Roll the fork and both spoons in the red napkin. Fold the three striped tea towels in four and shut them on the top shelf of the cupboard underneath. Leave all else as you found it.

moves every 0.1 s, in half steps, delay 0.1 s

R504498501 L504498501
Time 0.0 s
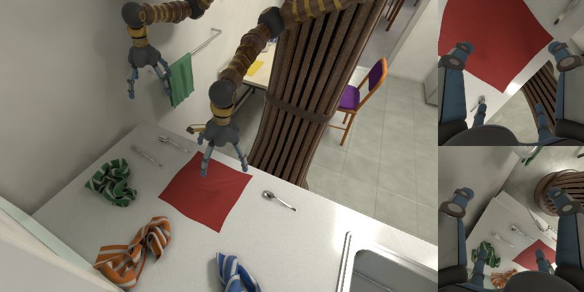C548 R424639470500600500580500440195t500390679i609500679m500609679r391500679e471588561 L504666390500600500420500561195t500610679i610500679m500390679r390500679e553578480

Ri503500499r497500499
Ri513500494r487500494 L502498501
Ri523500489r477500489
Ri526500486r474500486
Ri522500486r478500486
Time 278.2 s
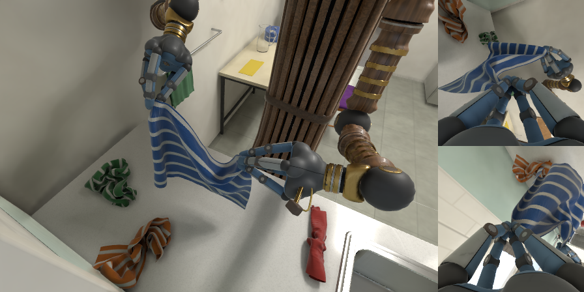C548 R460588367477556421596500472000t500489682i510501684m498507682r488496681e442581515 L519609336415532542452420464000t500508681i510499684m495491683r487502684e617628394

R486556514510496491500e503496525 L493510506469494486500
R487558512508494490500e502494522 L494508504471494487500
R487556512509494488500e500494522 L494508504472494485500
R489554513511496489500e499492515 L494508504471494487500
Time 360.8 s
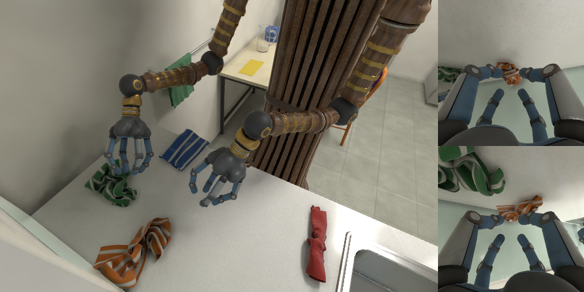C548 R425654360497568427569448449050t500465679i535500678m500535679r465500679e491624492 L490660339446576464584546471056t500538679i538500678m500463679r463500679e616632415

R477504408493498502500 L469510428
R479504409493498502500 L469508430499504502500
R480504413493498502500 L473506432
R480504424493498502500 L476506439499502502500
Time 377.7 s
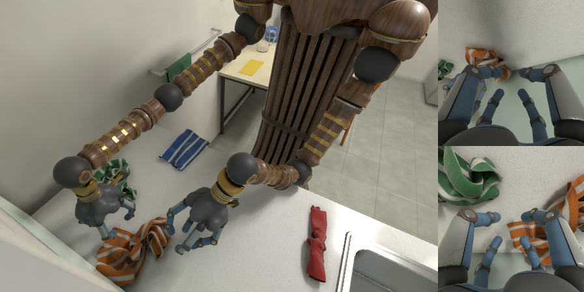C548 R412684330500600500527500404068t500456679i543500679m500543679r456500679e455624426 L476664309443574466581547466056t500538679i538500678m500463679r463500679e581679380

R503530510
R503522508e503500497
R502512505e502492494
R502504505
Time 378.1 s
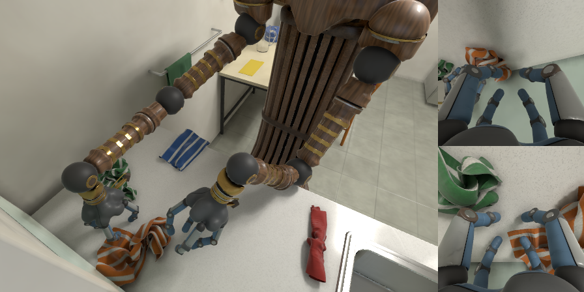C548 R412691331500600500527500404068t500456679i543500679m500543679r456500679e455628427 L476664309443574466582547466056t500538679i538500678m500463679r463500679e581679380

hold
hold
Rm500501501
R504498501t500503500i498500500m500498500r503500500
R504498500502500501500t500505500i496500500m500496500r505500500
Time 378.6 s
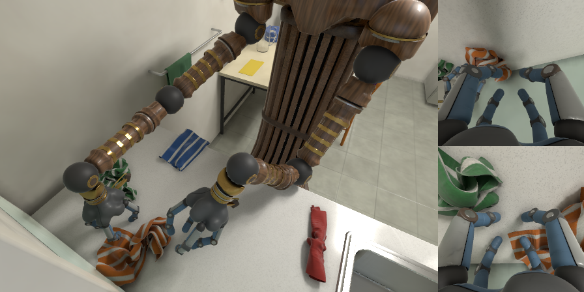C548 R412692332500600499527499404068t500456679i543500679m500543678r456500679e455628428 L476664309443574466582547466056t500538679i538500678m500463679r463500679e581679380

R506498496i496500500m500496500
R506498496t500505500i496500500m500496500r505500500
R506498496t500505500i495500500m500496501r505500500
R504498495t500505500m500497501r505500500
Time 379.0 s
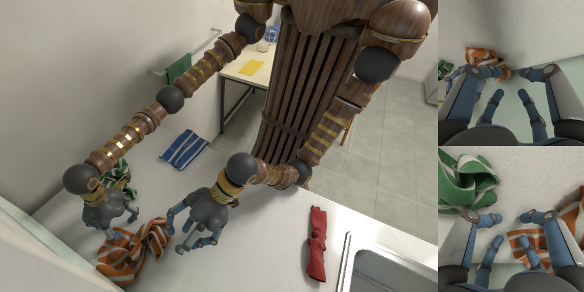C548 R412692331500600500527500404058t500461679i540500679m500539678r461500679e455627427 L476664309443574466582547466056t500538679i538500678m500463679r463500679e581679380

R504498495t500505500i495500500m500496501r505500500
R506500496t500505500i495500500m500496500r505500500
R506500496t500505500i495500500m500495500r505500500
R506498496t500505500i495500500m500496500r505500500
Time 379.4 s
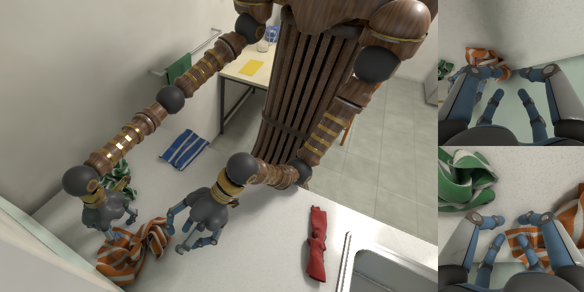C548 R412692330500600500527500404046t500468679i534500679m500533679r467500679e456626425 L476664309443574466581547466056t500538679i538500678m500463679r463500679e581679380

R505498498t500505500i495500500m500496501r505500500
R505498498t500505500i495500500m500496501r505500500
R503498497t500505500i495500500m500496501r505500500
R504500495t500505500i495500500m500495500r505500500
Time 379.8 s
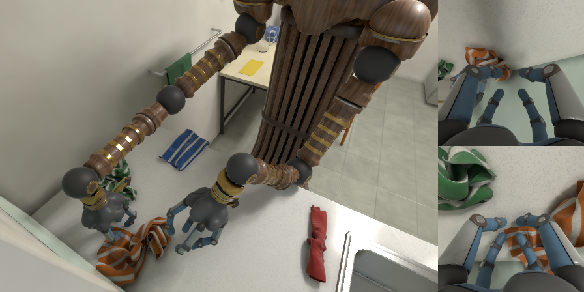C548 R413692328500600500527500404035t500474679i529500679m500528679r472500679e457625424 L476664309443574466582547466056t500538679i538500678m500463679r463500679e581679380

R506500496t500505500i495500500m500495500r506500500
R505498498t500505500i495500500m500495500r506500500
R505498498t500505500i495500500m500496500r506500500
R506498496t500505500i495500500m500496500r506500500
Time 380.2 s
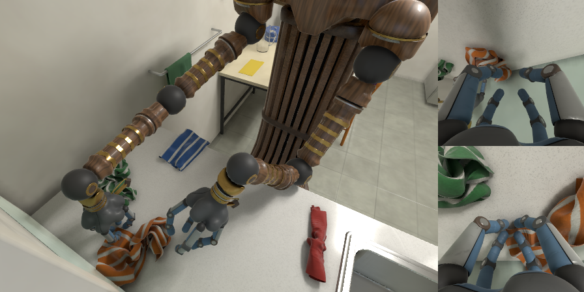C548 R413692327500600500527500404021t500481679i522500679m500521679r479500679e458624422 L476664309443574466582547466056t500538679i538500678m500463679r463500679e581679380

R506498496t500505500i494500500m500496501r506501500
R506500496t500505500i494500500m500496501r506501500
R505500498t500505500i494500499m500495500r506501499
R505500498t500505500i493501499m500494500r507501499
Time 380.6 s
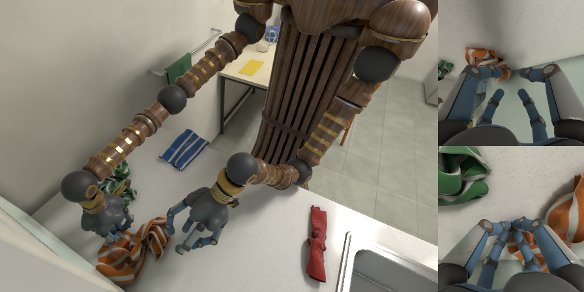C548 R413692326500600500527500404011t500486679i518499680m500517679r484499680e459622420 L476664309443574466582547466056t500538679i538500678m500463679r463500679e581679380

R506500496t500506499i492501498m500494499r508501498
R506502496t500507499i496501498m500498499r503501498
R506502496t500505497i492501496m500494497r508501496
Rt500506497i488501494m499490495r512501494
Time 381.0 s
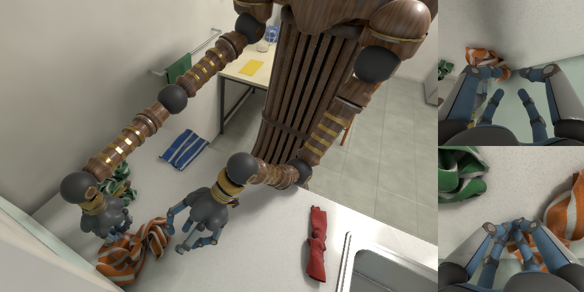C548 R414692324500600500527500404004t500491680i517499681m500515680r485499681e460621419 L476664309443574466581547466056t500538679i538500678m500463679r463500679e581679380

hold
hold
hold
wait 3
R503490508497500501500t500507495i484501491m500485492r517502491
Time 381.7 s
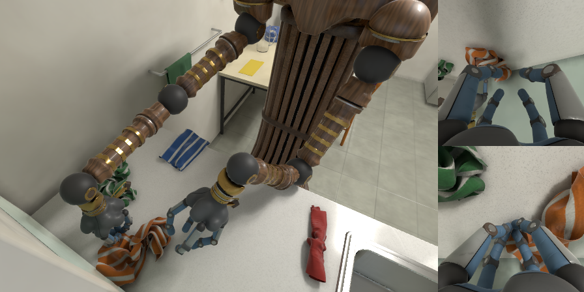C548 R414692324500600500527500404002t500493679i516499681m500514680r486498681e460620418 L476664309443574466581547466056t500538679i538500678m500463679r463500679e581679380

R505476510494500504500t500512492i477501486m500478487r524502485
R505464515489500506500t500514491i474501484m500475485r527502483
R508458518486500508500r527502483
R512458526484500509500
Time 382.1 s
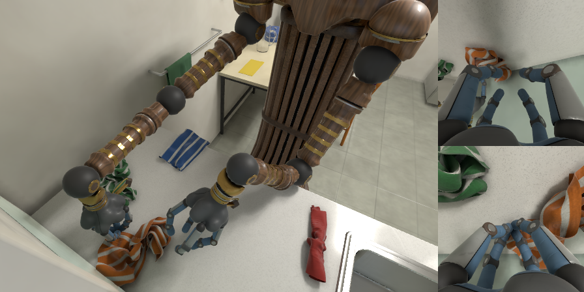C548 R414688325497600496527496404001t500493678i514499680m500513680r487498681e456626425 L476664309443575466581547466056t500538679i538500678m500463679r463500679e581679380

R515458527481500512500
R516462530479500511500m500476484
R518464531479500511500e486548565
R516468530481500510500e491542557
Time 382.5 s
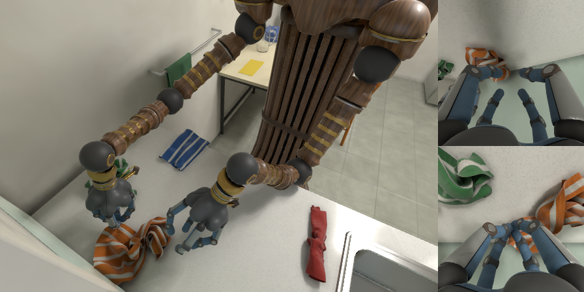C548 R417679330489598481528485405000t500493678i514499680m500513680r487498681e451639440 L476664309443574466581547466056t500538679i538500678m500463679r463500679e581679380

R514472525484500509500
R513478518487500506500
R510484514492500503500
R505490508
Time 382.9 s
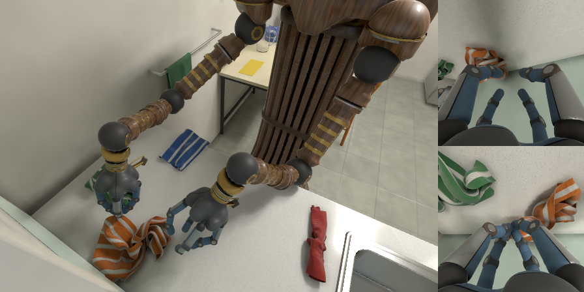C548 R419673335482593469529474408000t500493678i514499680m500513679r487498681e450648451 L476664309443574466581547466056t500538679i538500678m500463679r463500679e581679380

hold
hold
hold
hold
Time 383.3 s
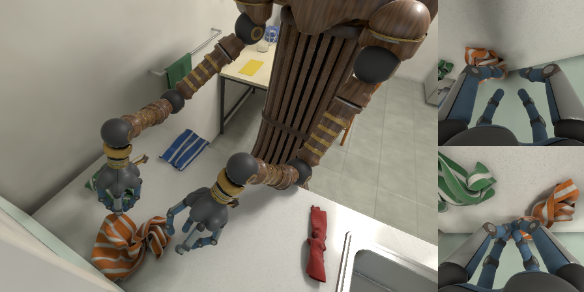C548 R419672336482593467529473408000t500493678i514499680m500513679r487498681e450649452 L476664309443575466582547466056t500538679i538500678m500463679r463500679e581679380

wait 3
R504496501
R504494501
R504490500e500490496 Le502494501
R503488499e500484496 Le503490503
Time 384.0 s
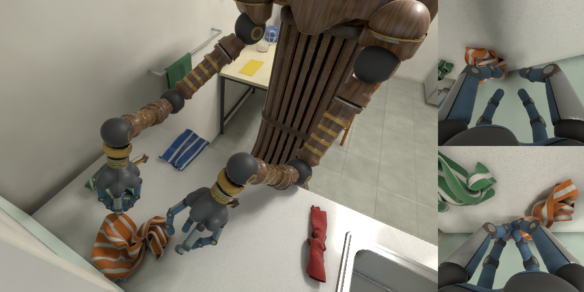C548 R419671336482593468529474408000t500493678i514499680m500513679r487498681e450649452 L476664309443574466582547466056t500538679i538500678m500463679r463500679e581679380

R502484501e501482496 Le505488504
R504482501e501482496 Le507488505
R504478501e501478496 Le507486505
R504474501e500474496 Le509484505
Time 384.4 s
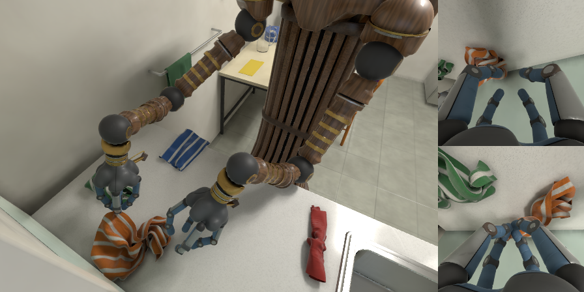C548 R419668336482593467529473408000t500493678i514499680m500513679r487498681e450645452 L476664309443574466581547466056t500538679i538500678m500463679r463500679e582677381

R502472501e500470496 Le510482508
R502470501e501468496 L504500501e510478508
R504466501e501466496 Le512476509
R504464501e501464496 Le512474509
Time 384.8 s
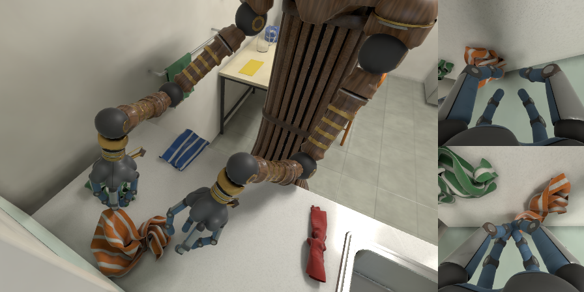C548 R419662336482593468529473408000t500493678i514499680m500513679r487498681e450640452 L476664309443574466581547466056t500538679i538500678m500463679r463500679e584674383

R504462500e500460496 Le512474509
R503460499e500458496 Le512472509
R502458501e500458496 L503500499e511470511
R504456501e501458496 Le511468511
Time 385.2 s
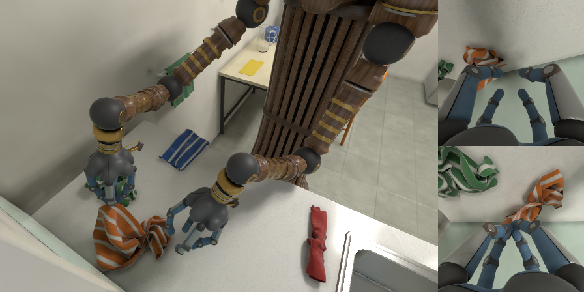C548 R419654335482593467529473408000t500493678i514499680m500513679r487498681e450632452 L476664309443575466582547466056t500538679i538500678m500463679r463500679e587668386

R504454501e500456496 Le512468509
R504454501e500456496 L504498501e512468509
R502454501e500456494 Le512468509
R503452499e500454494 Le510466508
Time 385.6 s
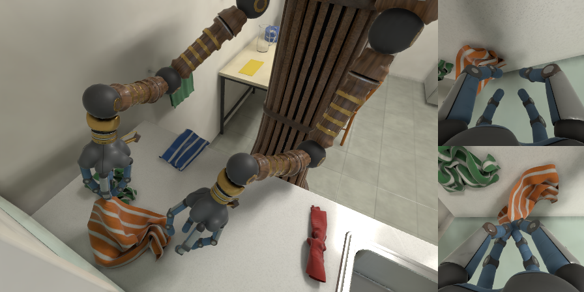C548 R419644336482593467529473408000t500493678i514499680m500513679r487498681e450623452 L476665309443575466582547466056t500538679i538500678m500463679r463500679e590662389

R504454500e500454496 Le510466508
R504456501e500456496 Le510466508
R504456501e500456496 Le508466507
R502458501e500458496 Le507464505
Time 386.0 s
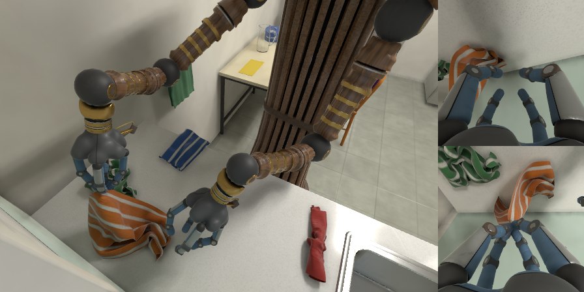C548 R419635336482593468529474408000t500493678i514499680m500513679r487498681e450614452 L476665309443575466582547466056t500538679i538500678m500463679r463500679e593655391

R502458501e501458496 Le507464505
R504458501e501458496 Le507464505
R504458500e501458496 Le507464505
R504458501e500458496 Le505462504
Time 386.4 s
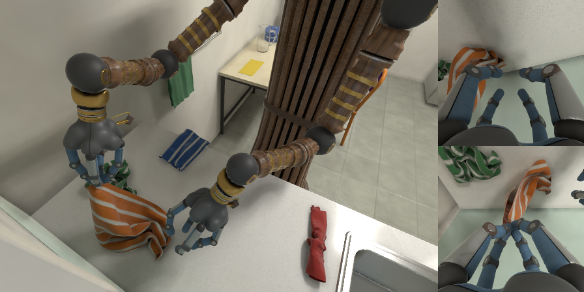C548 R419627336482593467529473408000t500493678i514499680m500513679r487498681e450605452 L476665309443575466582547466056t500538679i538500678m500463679r463500679e595647393

R504458501e500456496 Le505462504
R504458501e500456496 Le505462504
R502460501e501458496 L504498501e503462503
R502462501e501460496 Le503462503
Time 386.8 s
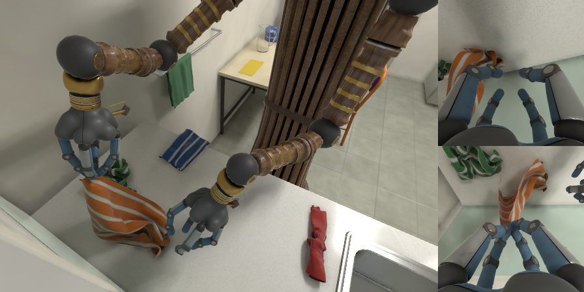C548 R419617336482593468529474408000t500493678i514499680m500513679r487498681e450596452 L476665309443575466582547466056t500538679i538500678m500463679r463500679e597640395

R504466500e501460496 Le502462501
R504468500e503462497 Le502462501
R504470501e503466497 Le500466500
R504472501e501472496 L504498501e498472499
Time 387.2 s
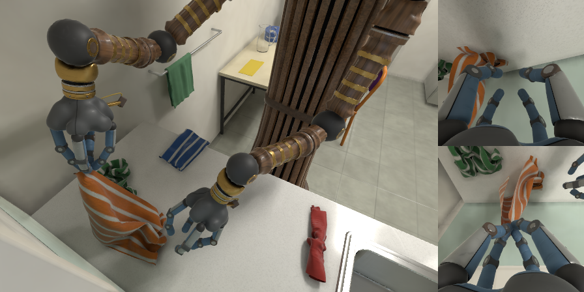C548 R419610335482593467529473408000t500493678i514499680m500513679r487498681e450588452 L476664309443575466582547466056t500538679i538500678m500463679r463500679e598632396

R504476501e500476496 Le499478497
R504478501e500478496 Le497480497
R504482501e500480496 Le497482497
R504484501e500484496
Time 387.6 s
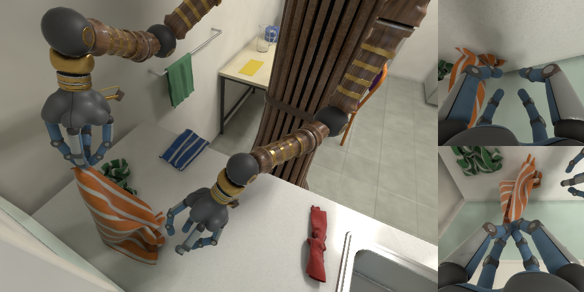C548 R419606336482593467529473408000t500493678i514499680m500513679r487498681e450583452 L476665309443575466582547466056t500538679i538500678m500463679r463500679e599627397

R504488501e500488494 L504496501
hold
hold
hold
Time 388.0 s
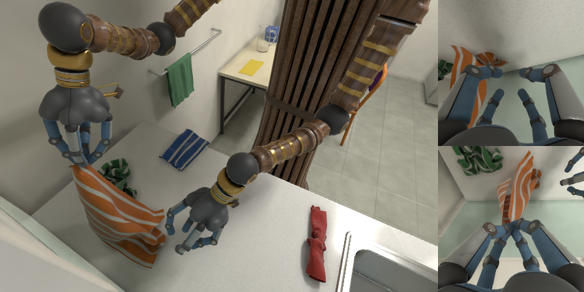C548 R419604336482593468529474408000t500493678i514499680m500513679r487498681e450581452 L476664309443574466582547466056t500538679i538500678m500463679r463500679e599625397

hold
hold
hold
hold
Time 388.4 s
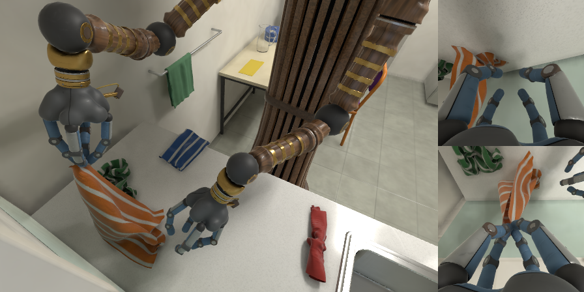C548 R419604336482593468529474408000t500493678i514499680m500513679r487498681e450581452 L476664309443574466582547466056t500538679i538500678m500463679r463500679e599625397

hold
hold
hold
hold
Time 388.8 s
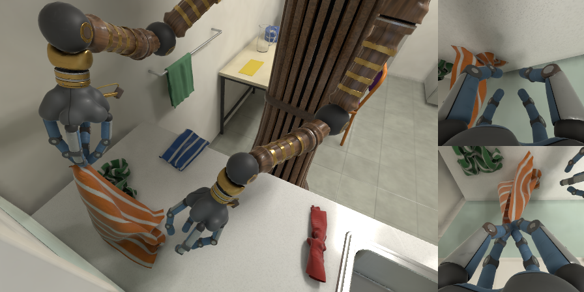C548 R419604336482593468529474408000t500493678i514499680m500513679r487498681e450581452 L476664309443574466582547466056t500538679i538500678m500463679r463500679e599625397

hold
hold
hold
hold
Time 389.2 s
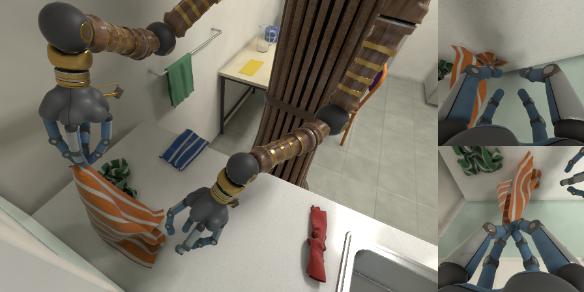C548 R419604336482593468529474408000t500493678i514499680m500513679r487498681e450581452 L476664309443574466582547466056t500538679i538500678m500463679r463500679e599625397

hold
hold
hold
hold
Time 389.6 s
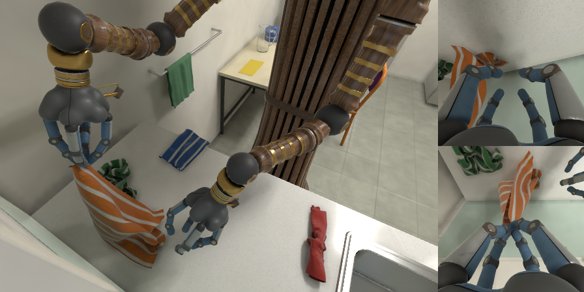C548 R419604336482593468529474408000t500493678i514499680m500513679r487498681e450581452 L476664309443574466582547466056t500538679i538500678m500463679r463500679e599625397

R501502498494500504500 L499500513501504496500t500501500i501500500m500499500r498500500
R495508496488500508500 L494502526504506491500t500506500i506500500m500494500r494500500
R491518495481498512500 L491506541508506486500
R488522493475498514500 L486510553509508482500
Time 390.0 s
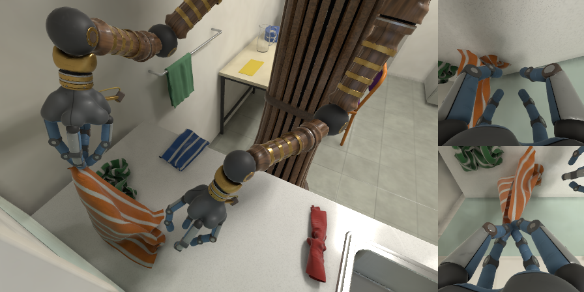C548 R418606335478590462530469410000t500493678i514499680m500513679r487498681e451584454 L475665313445578469583544465062t500541679i540500678m500460679r460500679e598625396

R485526494473500515500 L484510558510510480500
R486524492473500515500 L485506556510512480500
R488522493475500514500 L488508549509510482500
R492518493480500514500 L491506541508508486500
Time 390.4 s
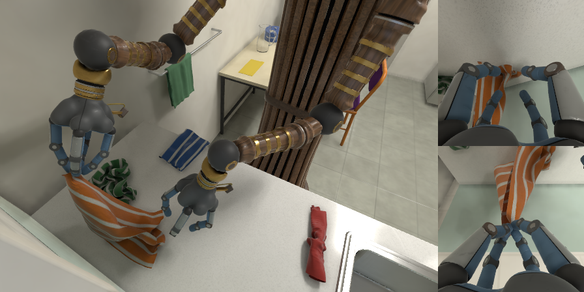C548 R414611332470578446535456417000t500493678i514499680m500513679r487498681e456595463 L472668325455587478585535461068t500544679i543500679m500457679r457500679e593623395

R496512494486500510500 L495504530506506489500
R499506497489500506500 L497502518505504493500
R500502500 L499500508503502497500
hold
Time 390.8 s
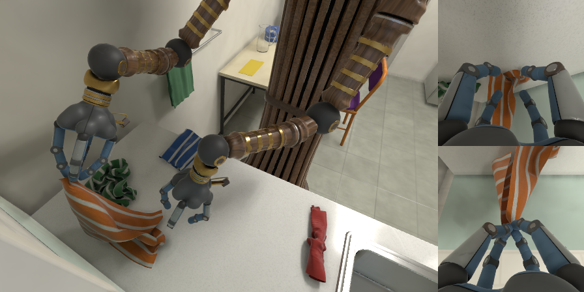C548 R412614331466571438538450422000t500493678i514499680m500513680r487498681e461602468 L470669331461590483586530459068t500544679i543500679m500457679r457500679e589621394

L504498501
L504498501
hold
hold
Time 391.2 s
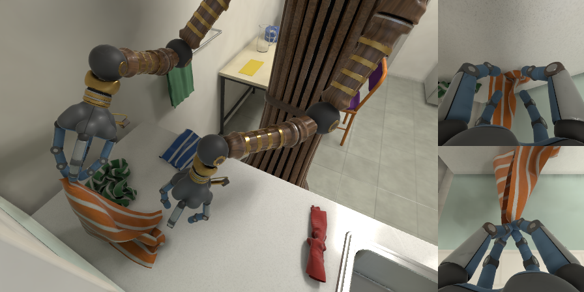C548 R412614331466571438538450422000t500493678i514499680m500513680r487498681e462602469 L470669332461591484586530459068t500544679i543500679m500457679r457500679e588621394

hold
R504496500
hold
hold
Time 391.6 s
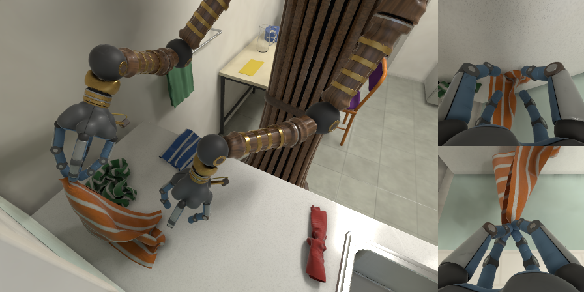C548 R412614331466571438538450422000t500493678i514499680m500513680r487498681e462602468 L470669332461591484586530459068t500544679i543500679m500457679r457500679e588621394

hold
hold
R504496501
hold
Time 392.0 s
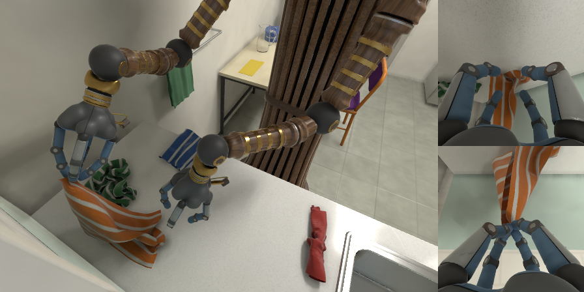C548 R412614331466571438538450422000t500493678i514499680m500513680r487498681e462602468 L470669332461590484586530459068t500544679i543500679m500457679r457500679e588621394

Re489502494 Le491508495
Re486506492 L502496501e489514494
Re486510491 Le488518491
Re487510489 Le488518491
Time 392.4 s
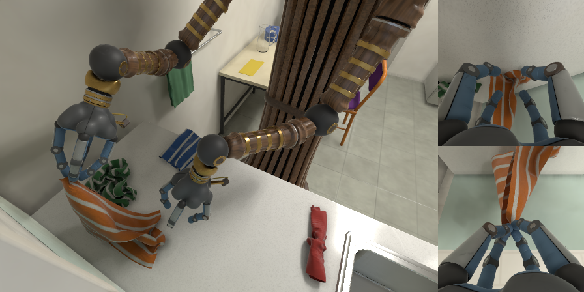C548 R412614331465571438538450422000t500493678i514499680m500513680r487498681e461603468 L470669332461590484586530459068t500544679i543500679m500457679r457500679e588623393

Re487514489 Le488524491
Re485516488 Le488526491
R504494501e483518487 Le487528489
Re483518487 Le485530488
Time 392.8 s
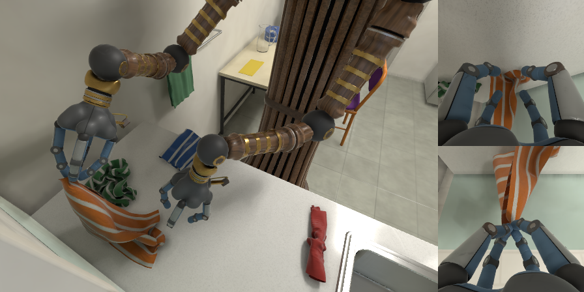C548 R412614331466571438538450422000t500493678i514499680m500513680r487498681e458607467 L470669332461590484586530459068t500544679i543500679m500457679r457500679e587629393

Re483518487 Le485530488
Re484518485 Le485530490
Re484518485 Le485530490
Re484518485 Le483530487
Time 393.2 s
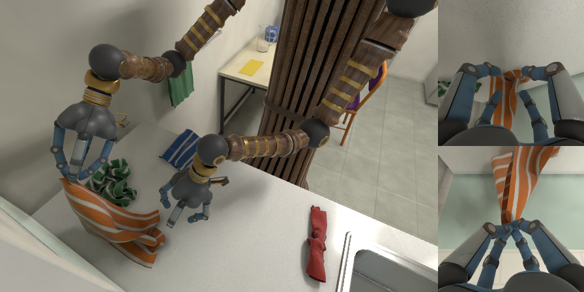C548 R412614331466571438538450422000t500493678i514499680m500513680r487498681e455612465 L470669332461590484586530459068t500544679i543500679m500457679r457500679e585636391

Re484516485 Le483530487
Re484516485 Le483528487
Re486516486 Le483528487
R504498500e486516486 Le483528487
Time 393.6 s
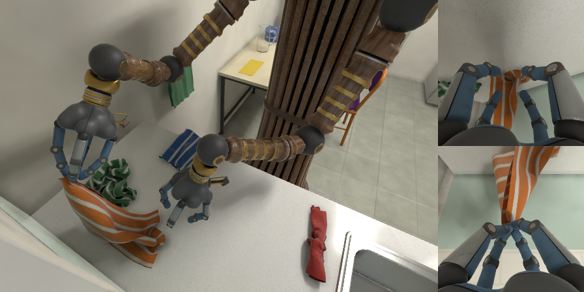C548 R412613331465571438538450422000t500493678i514499680m500513680r487498681e452616463 L470669332461590484586530459068t500544679i543500679m500457679r457500679e583644390

Re486516486 Le483528487
Re486516486 Le482526487
Re488514487 Le483524487
Re490510488 L504500501e485518490
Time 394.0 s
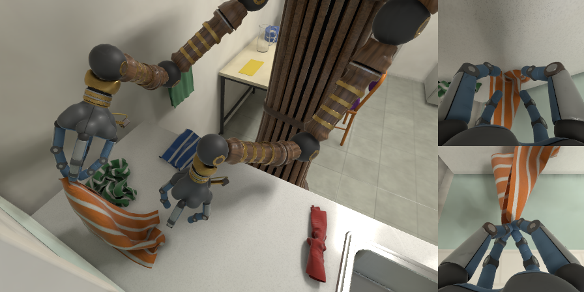C548 R412614331466571438538450422000t500493678i514499680m500513680r487498681e449620461 L470669332461590484586530459068t500544679i543500679m500457679r457500679e581651388

Re493508491 Le486514491
Re495506492 Le488510491
hold
R504500500e498502495 Le493502495
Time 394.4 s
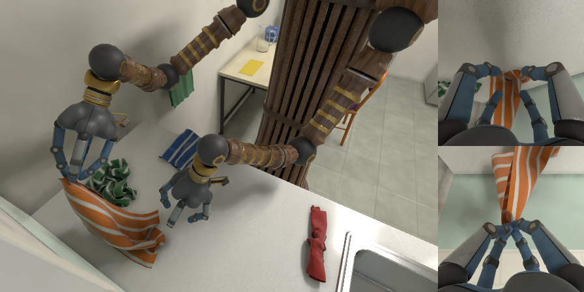C548 R412613331465571438538450422000t500493678i514499680m500513680r487498681e447623460 L470669332461590484586530459068t500544679i543500679m500457679r457500679e579655387

L504502500
R504500501
hold
hold
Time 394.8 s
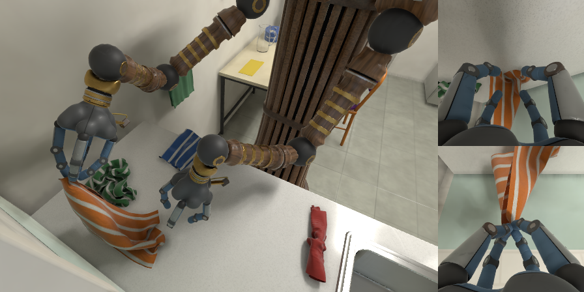C548 R412614331465571438538450422000t500493678i514499680m500513680r487498681e447623459 L470669331461590484586530459068t500544679i543500679m500457679r457500679e579656386

hold
L501500503501500498500
L495504509502502494500
L485510516504504491500
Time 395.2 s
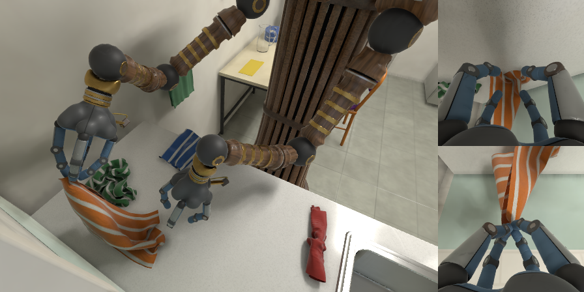C548 R412614331466571438538450422000t500493678i514499680m500513680r487498681e447623459 L470670332462591484587529459068t500544679i543500679m500457679r457500679e578655386

L474516522506504483500
L468522528507506477500
L464524533507508477500
L463524535509508478500
